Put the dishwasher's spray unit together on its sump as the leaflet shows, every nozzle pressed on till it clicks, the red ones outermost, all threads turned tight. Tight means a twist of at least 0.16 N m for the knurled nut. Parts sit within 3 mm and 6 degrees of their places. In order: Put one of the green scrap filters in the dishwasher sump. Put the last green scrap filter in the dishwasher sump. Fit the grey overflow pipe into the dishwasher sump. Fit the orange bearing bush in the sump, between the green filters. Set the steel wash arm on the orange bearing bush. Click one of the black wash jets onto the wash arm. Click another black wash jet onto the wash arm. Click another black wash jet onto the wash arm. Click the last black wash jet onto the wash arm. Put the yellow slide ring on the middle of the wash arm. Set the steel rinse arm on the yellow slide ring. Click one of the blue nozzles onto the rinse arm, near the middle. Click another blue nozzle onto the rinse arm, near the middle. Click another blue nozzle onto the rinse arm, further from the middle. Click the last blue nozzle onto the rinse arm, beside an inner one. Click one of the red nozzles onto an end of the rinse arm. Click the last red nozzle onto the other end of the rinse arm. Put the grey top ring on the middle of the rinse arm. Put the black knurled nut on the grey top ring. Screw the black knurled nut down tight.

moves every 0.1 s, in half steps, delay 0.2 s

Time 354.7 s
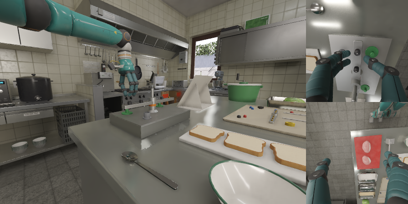C510 R630445194499600499430500571126t500425646i512574647m488574647e574412153 L472514392508600497429508570030t500524645i512476647m488477647e425457333

hold
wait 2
B500499500
B500497500
B500495500
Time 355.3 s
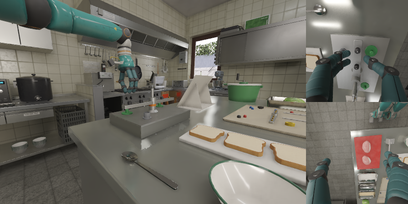C510 R630445194499600499430500571126t500425646i512574647m488574647e574412153 L472511392508600497429508570030t500524645i512476647m488477647e426456332

B500493500
B501490500
B501488500
B500487500
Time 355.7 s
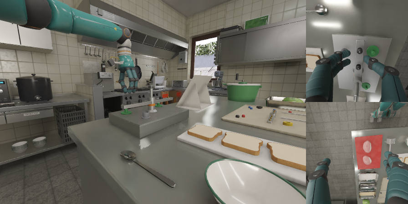C510 R632447196499600499429500570126t500425646i512574647m488574647e576414154 L472513392508600497429508570030t500524645i512476647m488477647e426458332

B500485500
B501483500
B501481500
B501479500
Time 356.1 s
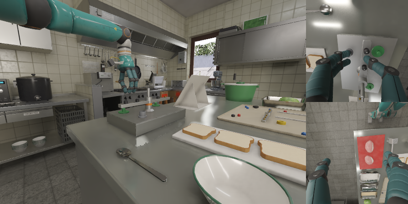C510 R629447193499600499430500571126t500425646i512574647m488574647e572414153 L472513392508600497430508571030t500524645i512476647m488477647e424458333

B501477500
B501475500
B501473500
B501472500
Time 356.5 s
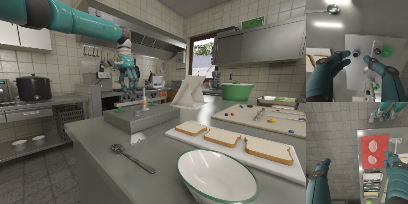C510 R628444194499600499429500571126t500425646i512574647m488574647e571411153 L469510391508600497429508570030t500524645i512476647m488477647e422455332

B501471500
B501469500
B501468500
B501466500
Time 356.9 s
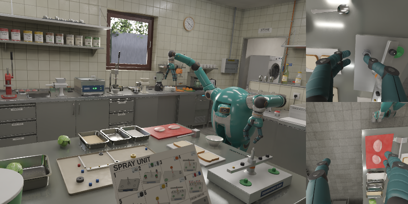C511 R545547812501600501554500416126t500425646i512574647m488574647e609514839 L657613585493600505554508416030t500524645i512476647m488477647e716558632

B501465500
B501464500
B501463500
B502463500
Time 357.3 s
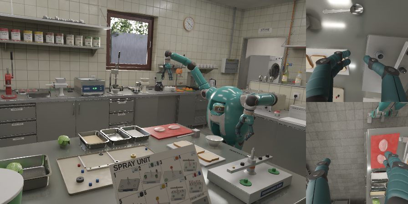C511 R536547825501600501554500416126t500425646i512574647m488574647e601514851 L648613597493600505554508416030t500524645i512476647m488477647e708558644

B502462500
B501461500
B501460500
B501460500
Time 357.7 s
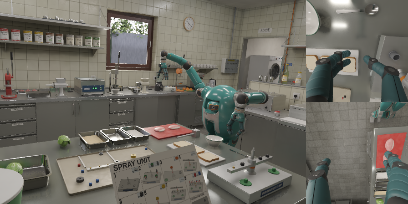C511 R528547836501600501554500416126t500425646i512574647m488574647e592514864 L640613609493600505554508416030t500524645i512476647m488477647e698558657

B502460500
B502459500
B502459500
B501459500
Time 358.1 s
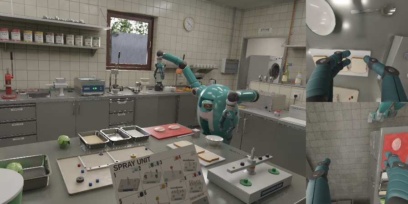C511 R518547851501600501554500416126t500425646i512574647m488574647e582514879 L631613623493600505554508416030t500524645i512476647m488477647e688558672

B501459500
B501459500
B502460500
B502461500
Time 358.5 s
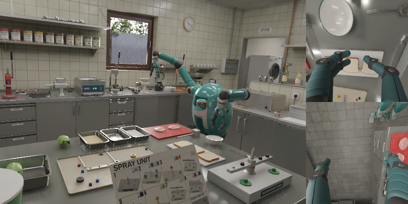C511 R507547867501600501554500416126t500425646i512574647m488574647e572514893 L619613640493600505554508416030t500524645i512476647m488477647e678558686

B501461500
B501461500
B501462500
B501463500
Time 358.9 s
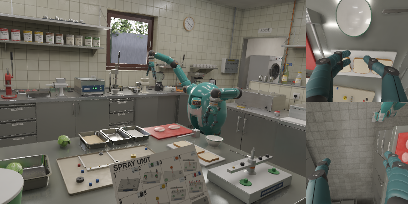C511 R497547881501600501554500416126t500425646i512574647m488574647e562514907 L609613654493600505554508416030t500524645i512476647m488477647e668558701

B501464500
B502465500
B502466499
B501468499
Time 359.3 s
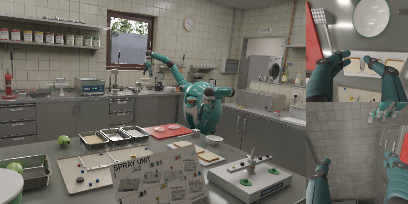C511 R489547893501600501554500416126t500425646i512574647m488574647e553514921 L601613666493600505554508416030t500524645i512476647m488477647e659558714

B501469500
B501470501
B501472500
B501474500
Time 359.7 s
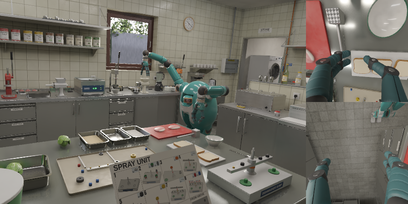C511 R480547906501600501554500416126t500425646i512574647m488574647e545514933 L592613679493600505554508416030t500524645i512476647m488477647e651558726

B501475500
B501476500
B501478500
B501480500
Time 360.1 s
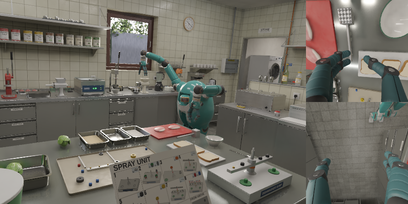C511 R474547915501600501554500416126t500425646i512574647m488574647e538514942 L586613688493600505554508416030t500524645i512476647m488477647e644558735

B500482500
B500485500
B500487500
B501488500
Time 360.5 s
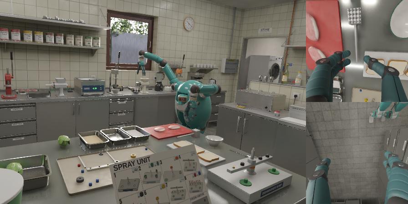C511 R469547922501600501554500416126t500425646i512574647m488574647e533514950 L581613695493600505554508416030t500524645i512476647m488477647e639558743

B501490500
B500492500
B500494500
hold
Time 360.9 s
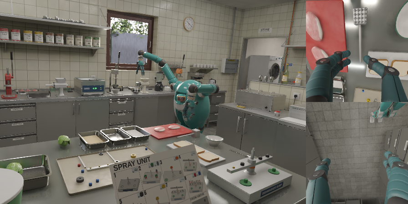C511 R466547926501600500554500416126t500425646i512574647m488574647e530514954 L578613699493600505554508416030t500524645i512476647m488477647e636558747

B501499500
B504498500
B511496500
B520492501
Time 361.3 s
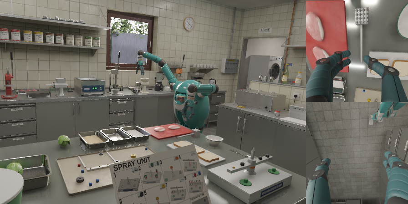C511 R465547927501600501554500416126t500425646i512574647m488574647e529514955 L577613700493600505554508416030t500524645i512476647m488477647e635558748

B529489501
B537486502
B544484502
B550482502
